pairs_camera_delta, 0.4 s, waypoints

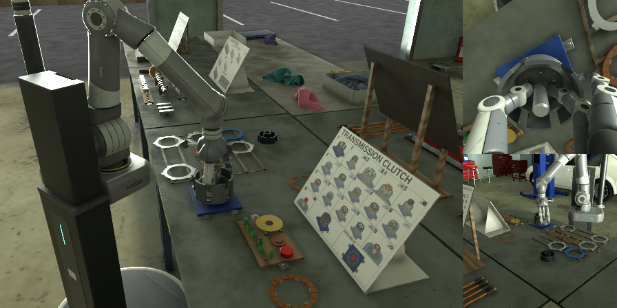R -60 96 1326, 0 88 47, 24 -46 86, 27, tips 0 -26 176, 30 99 175, 0 24 178, -30 99 175. Base. Camera 1601, 0 -89 -45

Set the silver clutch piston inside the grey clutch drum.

position x=+1 y=+0 z=-1 rotation rx=+0.0 ry=+0.1 rz=-0.1 grip=+9 thumb thumb_x=+0 thumb_y=-5 thumb_z=+0 index index_x=+0 index_y=+0 index_z=+0 middle middle_x=+0 middle_y=+4 middle_z=+0 ring ring_x=+0 ring_y=+0 ring_z=+0 | base forward=+1 left=+0 turn_left=+0.0
